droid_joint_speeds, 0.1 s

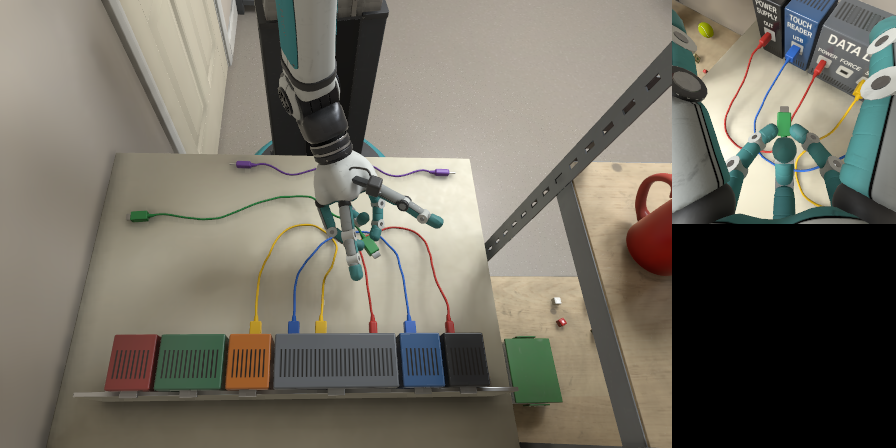R joints 20 56 132 -38 -50 138, 503 -33 101, 64 27 -72, -32 -76 -57, 91, tips 0 -124 123, 112 -36 129, 10 10 145, 13 -17 93, -13 -7 145. Torso joints 897. Base. Camera 768 -174 756, -41 13 -90, 19 98 6

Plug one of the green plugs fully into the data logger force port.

[-0.19, 0.04, -0.14, 0.72, 0.04, 0.21, 0.52, 0.000, 0.000, 0.000, 0.000, 0.000, 0.000, 0.000, 0.000, 0.000, 0.000, 0.000, 0.000, 0.000, 0.000, 0.000, 0.000, 0.000, 0.000, 0.00]
